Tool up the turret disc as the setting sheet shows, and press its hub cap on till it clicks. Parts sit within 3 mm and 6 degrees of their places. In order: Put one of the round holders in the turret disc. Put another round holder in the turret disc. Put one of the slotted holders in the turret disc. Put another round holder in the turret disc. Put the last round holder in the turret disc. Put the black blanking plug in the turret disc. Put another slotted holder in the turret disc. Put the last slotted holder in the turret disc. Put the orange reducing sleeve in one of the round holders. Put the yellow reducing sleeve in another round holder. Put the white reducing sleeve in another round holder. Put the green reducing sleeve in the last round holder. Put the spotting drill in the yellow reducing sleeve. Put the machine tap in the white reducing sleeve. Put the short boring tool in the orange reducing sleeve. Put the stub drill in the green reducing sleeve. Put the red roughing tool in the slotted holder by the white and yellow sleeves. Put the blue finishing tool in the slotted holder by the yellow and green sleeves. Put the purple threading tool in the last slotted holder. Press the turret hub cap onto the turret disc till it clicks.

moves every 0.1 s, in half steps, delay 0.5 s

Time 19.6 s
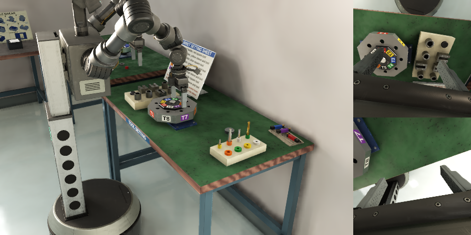C527 R500665621500600500538500408110e464562581 L444647711500600500462500592110e432566771

hold
R500496500 L500496500
R500484500e500484500 L500484500e500484500
R500468500e500468500 L500468500e500468500
R499452502e498454499 L499452502e499454502
R497444501e494450499 L497444501e496448500
R498446499e496450500 L498446499e496450500
R500450500e497452501 L500450500e498452499
R500456500e502456501 L500456500e500456500
R502458501e502456501 L502458501e502456501
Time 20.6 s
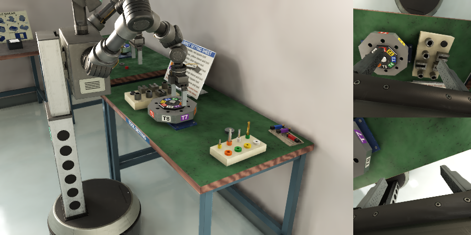C527 R500661621500600500538500408110e463557581 L444643711500600500462500592110e432561771

R500458500e503456499 L500458500e502456501
R500454500e500454500 L500454500e500454500
R497454501e500454500 L497454501e500454500
R497460501e504458500 L497460501e504458500
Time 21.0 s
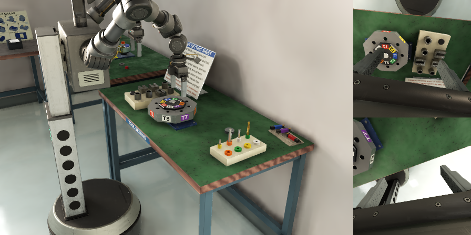C527 R500652621500600500538500408110e463549581 L444634711500600500462500592110e431553771

R500474500e509466500 L500474500e507468499
hold
hold
L500500500
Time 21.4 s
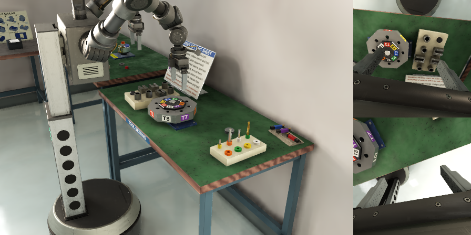C527 R500643621500600500538500408110e463540581 L444625711500600500462500592110e431544771

hold
R497496501
hold
B500500498
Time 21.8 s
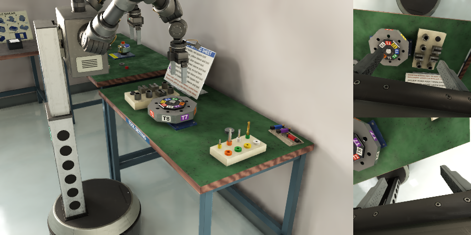C527 R500637621500600500539500408110e464534581 L444619711500600500462500592110e432538771

B500500492
B500500483
B500500475
B500500468
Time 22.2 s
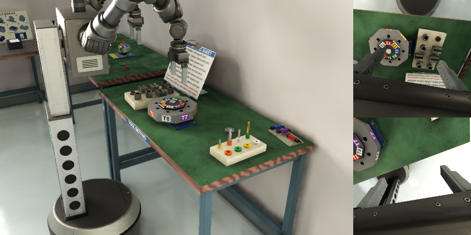C527 R500637621500600500538500408110e464534581 L444619711500600500462500592110e432538771

R497500496 B500500461
B500500454
B500500448
B500500442
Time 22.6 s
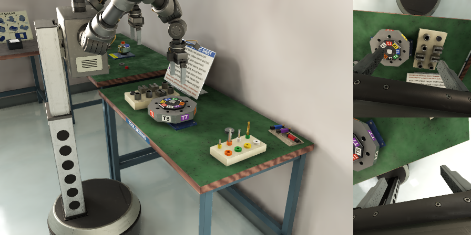C527 R499637618500600500536500407110e461534579 L445619709500600500464500593110e434538770

L499500497 B500500437
R499498497 B500500431
B500500427
B500500424
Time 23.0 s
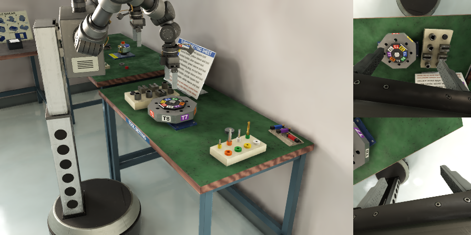C527 R490637604500600500526500403110e449534569 L448619700500600500475500597110e444538762

R497500501 B500500422
B500500418
B500500417
B500500416
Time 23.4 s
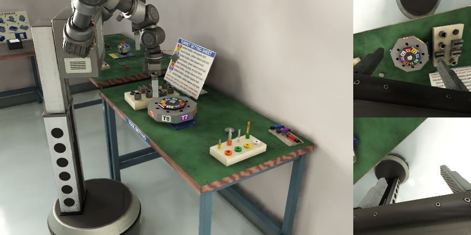C527 R471637580500600500504500400110e419534553 L450619683500600500496500600110e461538741

B500500417
B500500418
B500500418
B500500419
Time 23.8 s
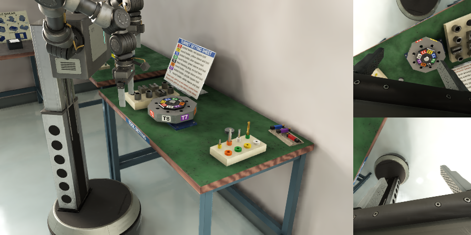C527 R447637561500600500483500401110e395534547 L448619667500600500517500599110e470538724

B500500423
B500500426
B500500430
B500500435
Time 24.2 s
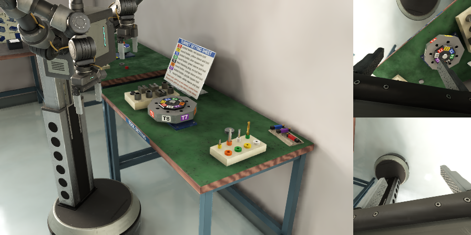C527 R415637546500600500459500409110e361534545 L442619648500600500541500591110e478538698

B500500441
B500500447
B500500453
B500500460
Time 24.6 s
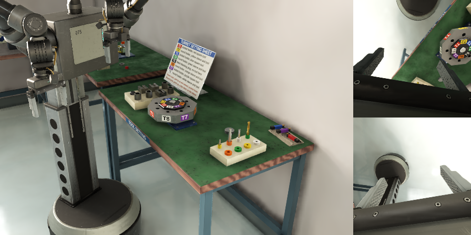C527 R382637539500600500439500421110e329534551 L432619632500600500561500579110e479538673

R503500499 B500500467
B500500474
R504498500 L504500502 B500500482
B500500490
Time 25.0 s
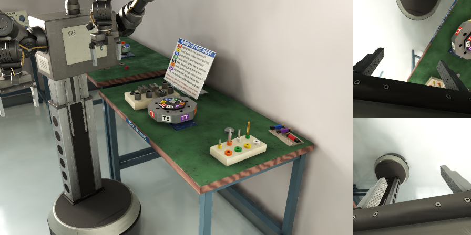C527 R355637540500600500426500433110e306534561 L422619622500600500574500567110e475538653

hold
R502500501
hold
hold
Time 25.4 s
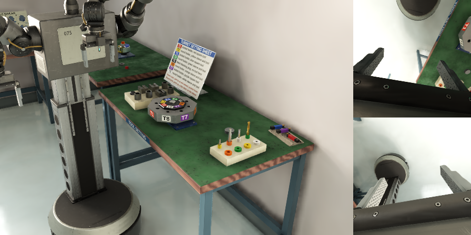C527 R341637542500600500419500441110e294534568 L415619617500600500581500559110e472538642

hold
hold
B505500501
B517500502
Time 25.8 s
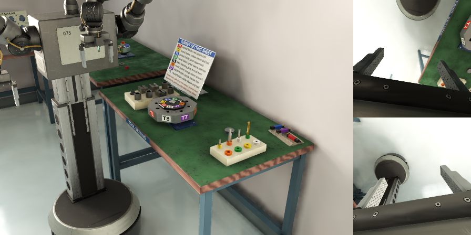C527 R339637542500600500418500443110e292534569 L415619616500600500582500557110e471538641

B531500504
B543500507
B552500509
B559501510
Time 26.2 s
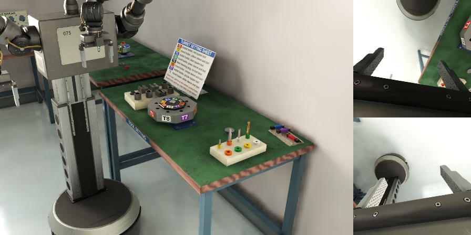C527 R339637542500600500418500443110e292534569 L415619616500600500582500557110e471538641

B563501510
B560501508
B556500507
B549500507
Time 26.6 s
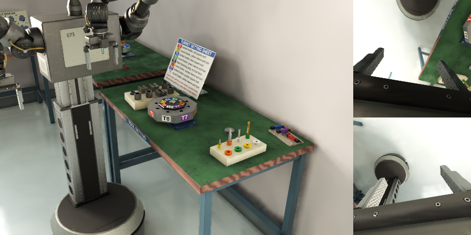C527 R349637530500600500419500442110e300534559 L424619605501600500581500558110e478538632

B540500507
B528500505
B514500502
hold
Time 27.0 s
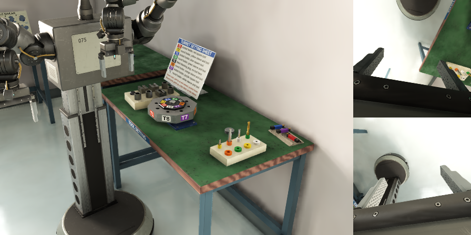C527 R370637508500600500421500439110e319534535 L442619584500600500579500561110e495538614

hold
hold
hold
hold
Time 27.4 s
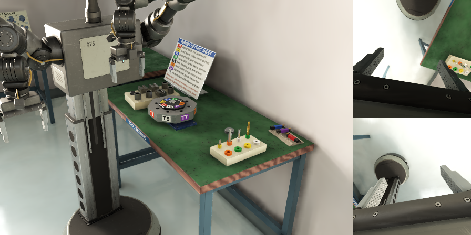C527 R381638494500600501422500438110e332534520 L453620572500600501579500562110e507538602

hold
hold
hold
hold
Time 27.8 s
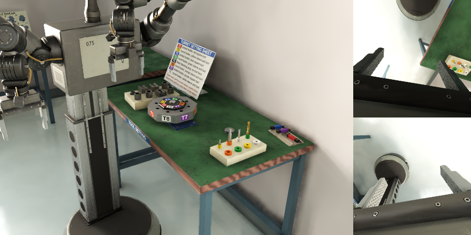C527 R380637496500600500422500438110e333534519 L452619574501600500579500562110e507538601

hold
hold
B500500502
B500500508
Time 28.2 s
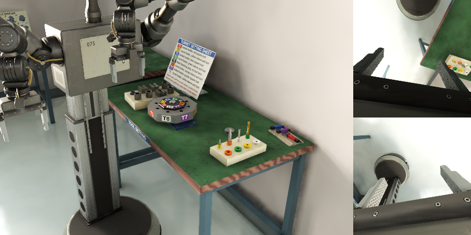C527 R381637495500600500422500438110e333534519 L452619573500600500579500562110e507538601

B500500516
B500500523
B500500530
R504500500 B500500536
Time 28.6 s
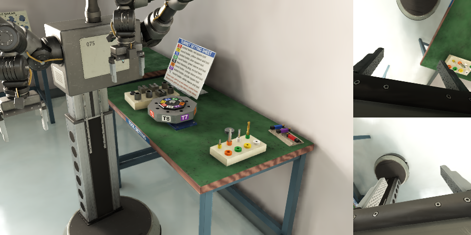C527 R381637495500600500422500438110e333534519 L452619573500600500579500562110e507538601

B500500543
B500500549
R502498501 L501500503 B500500555
B500500560
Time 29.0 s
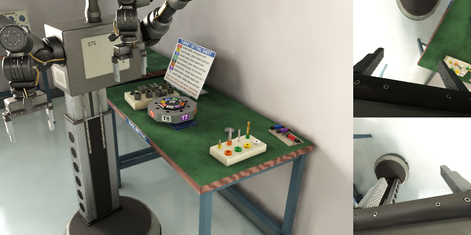C527 R388637494500600500425500434110e337534517 L455619576500600500575500566110e508538606

B500500564
B500500569
B500500573
R501500503 B500500578
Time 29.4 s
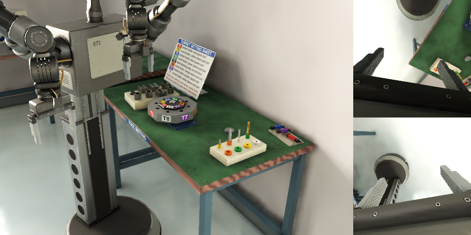C527 R408637493500600500435500424110e353534509 L463619583500600500566500576110e511538619

L501500503 B500500579
B500500582
B500500582
L499498502 B500500584
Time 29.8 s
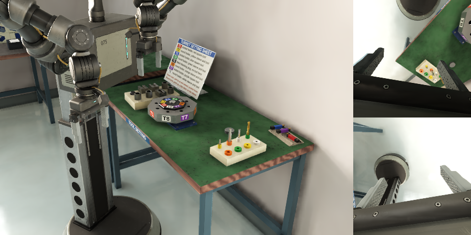C527 R436637497500600500451500413110e379534502 L473619596500600500549500587110e513538640

B500500584
B500500585
B500500583
B500500582
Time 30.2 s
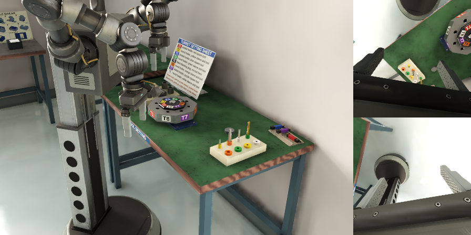C527 R473637511500600500476500403110e420534500 L481619616500600500524500597110e507538672

B500500579
B500500576
B500500573
B500500569
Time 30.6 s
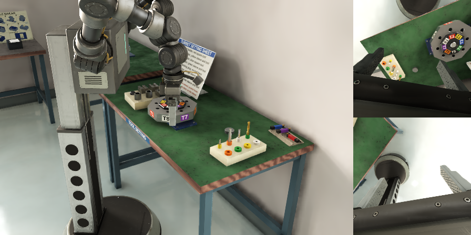C527 R499637529500600500498500400110e446534506 L484619634500600500502500600110e498538691

B500500565
B500500559
R499500497 B500500554
B500500548
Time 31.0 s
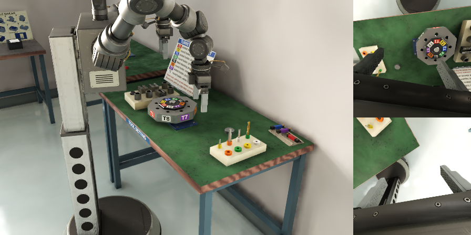C527 R522637555500600500522500402110e476534520 L482619653500600500478500598110e482538712

B500500543
L501500498 B500500536
B500500529
B500500521
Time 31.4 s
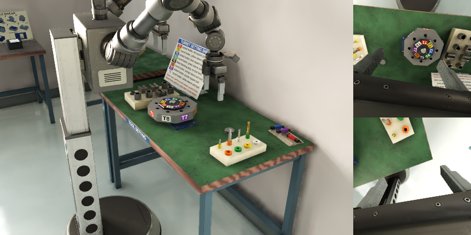C527 R535637578500600500540500408110e498534536 L477619667500600500460500592110e466538726

R499500497 B500500515
R498500495 L499500497 B500500507
hold
hold
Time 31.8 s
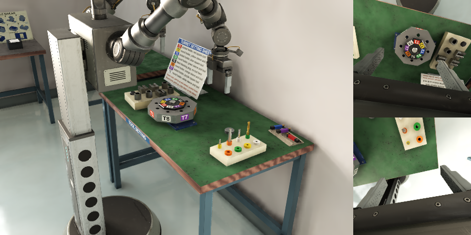C527 R541637595500600500551500414110e510534549 L473619676500600500449500586110e453538733

hold
hold
hold
L496512512500496500460e494496508
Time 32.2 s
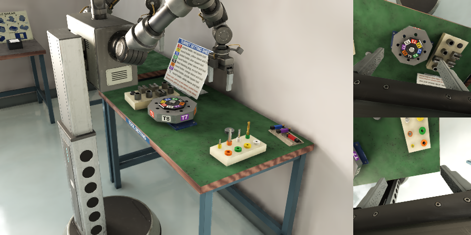C527 R542637599500600500554500416110e514534554 L472619678500600500446500584110e449538735

L493526526500492500460e487498520
L487552550500484500460e490516545
L482574572500476500500e497542566
L478592593500468500465e499562583
L477600603500462500500e494574589
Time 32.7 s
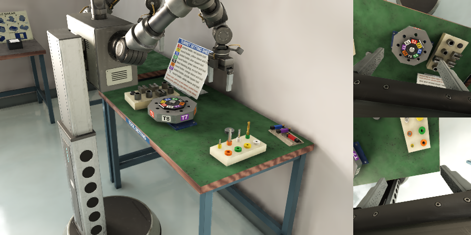C527 R542637599500600500554500416110e514534553 L472619678500600500446500584110e449538735

L476604605500456500500e488582591
L475606602500452500500e480586589
L475604600500450500500e472588587
L474604601500450500500e462594584
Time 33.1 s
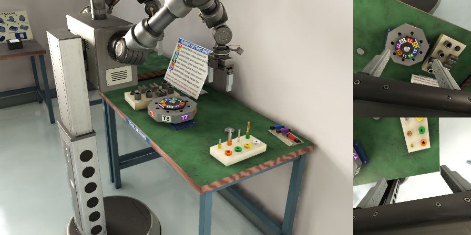C527 R542637599500600500554500416110e514534553 L469631688500600500436500577073e448545747

L474604604500452500500e451596580
L475606602500456500500e439594577
L477604599503460499500
L479604591503464499500
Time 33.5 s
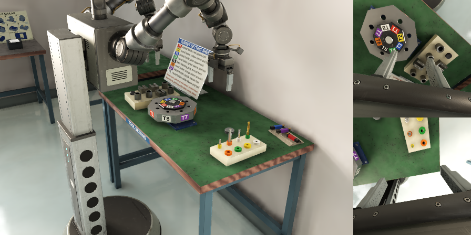C527 R542637599500600500554500416110e514534553 L465649707500600500418500557059e445557760

L482594572503472499500
L486580552501480498500
L495558527
L499538511
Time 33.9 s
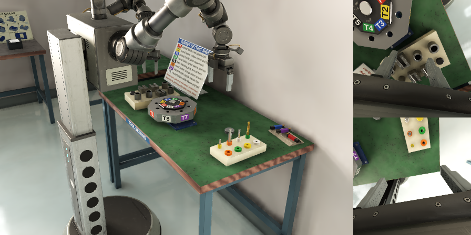C527 R542637599500600500554500416110e514534553 L460670727500600499404500527059e436576777

L502518501500500500500
hold
hold
hold
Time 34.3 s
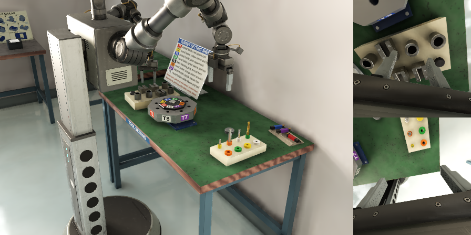C527 R542637599500600500554500416110e513534553 L456689742500600500400500507059e425592786

hold
L499518497
L500538496
L500554496
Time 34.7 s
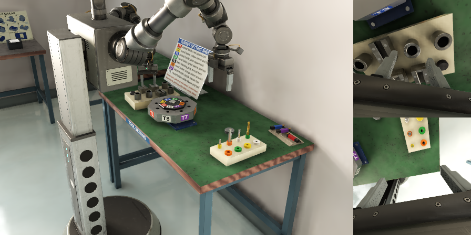C527 R542637599500600500554500416110e513534553 L456694743500600500400500506059e424596786

L501558498
L498548499
L498532499
L500514500
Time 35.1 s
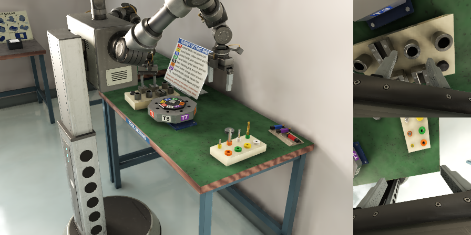C527 R542637599500600500554500416110e513534553 L456697743500600500400500506059e424597786

hold
L500500500
L500500500500500500460
L499500502500500500460
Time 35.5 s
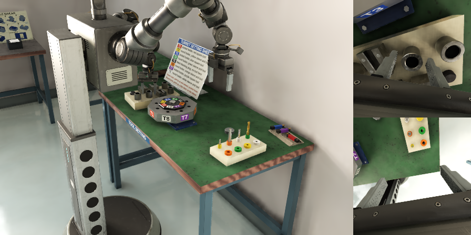C527 R542637599500600500554500416110e513534553 L456707742500600500400500506059e426606785

L499500502500500500460
L500500500500500500460
L500500500500500500490
L500500500500500500490
L500500500500500500490
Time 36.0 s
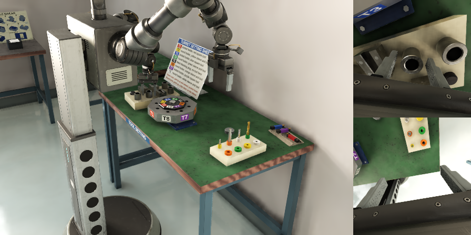C527 R542637599500600500554500416110e513534553 L456708742500600500400500506054e426607785

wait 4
L500484500
L500466500
L500442500
L501428494
L514420469
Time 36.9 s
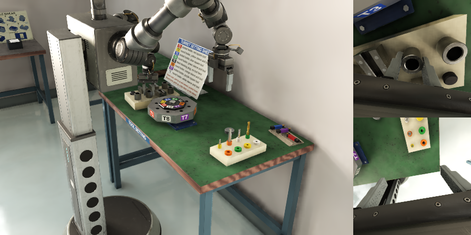C527 R542637599500600500554500416110e513534553 L456708742500600500400500506038e426607785

L526424437
L542440403
L554456380
L558470368e622476397
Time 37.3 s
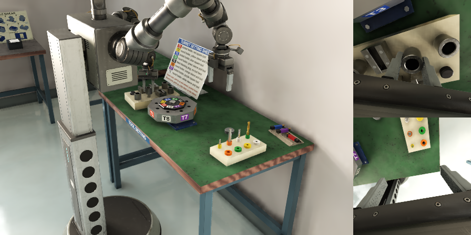C527 R542637599500600500554500416110e513534553 L456700742500600500400500506038e425603786

L559478366e618462379
L557484365e607464371
L557484367e590476371
L556488369e574494376
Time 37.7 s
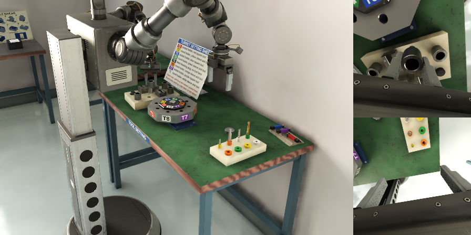C527 R542637599500600500554500416110e513534553 L462687729500600500400500506038e435593780

L555494375e561502385
L545506397
L535516421
L520524454
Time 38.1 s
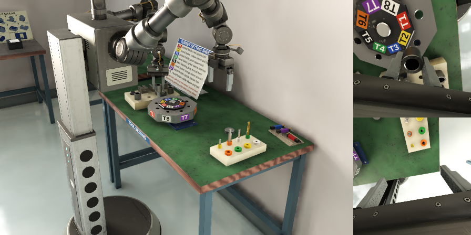C527 R543637599500600500554500416110e513534553 L474683702499600500400499506038e459587758

L508524481
L502516496
hold
hold
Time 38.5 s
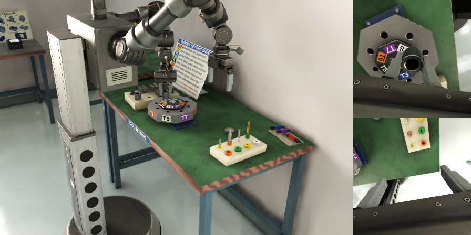C527 R543637599500600500554500416110e514534553 L485684678499600500400499506038e473588731

hold
L499506502
L499516506
L499520506
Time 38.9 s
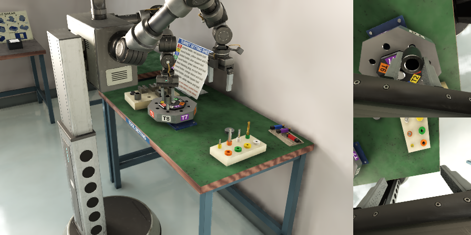C527 R542637599500600500554500416110e514534553 L486687675500600500400500506038e474591728

L501520503
L500526500
L498534499
L500538500
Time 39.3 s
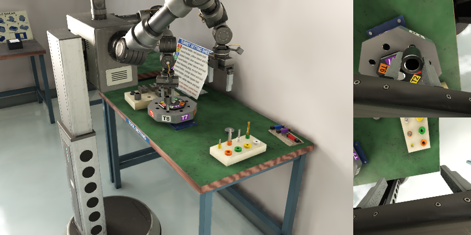C527 R542637599500600500554500416110e514534553 L486689675500600500400500506038e474593729

L500536500
L499526502
L499514502
hold
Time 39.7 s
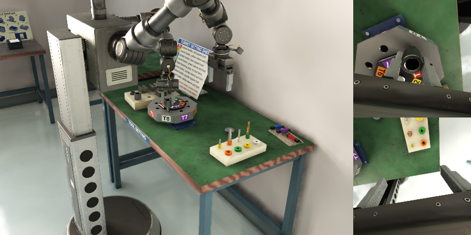C527 R542637599500600500554500416110e514534553 L486694676500600500400500506038e475595729

L500500500
hold
hold
L500502500500500500515
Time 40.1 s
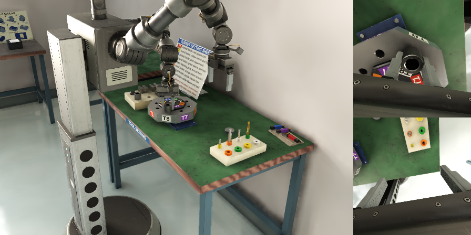C527 R542637599500600500554500416110e514534553 L486700676500600500400500506038e475602728

hold
hold
hold
L497496501
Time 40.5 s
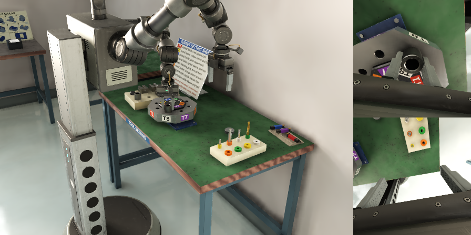C527 R542637599500600500554500416110e514534553 L486700676500600500400500506038e475602728

L497484501
L500468504
L501450516500496500500
L500442538500492500500
L503450581500486500500
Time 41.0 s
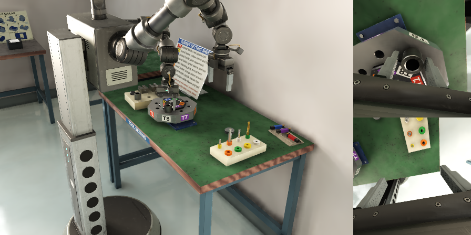C527 R542637599500600500554500416110e514534553 L486701676500600500400500506053e475602728

L503466619500478500500
L502484641500472500500
L504494647500466500500
L504498647500464500500e431486601
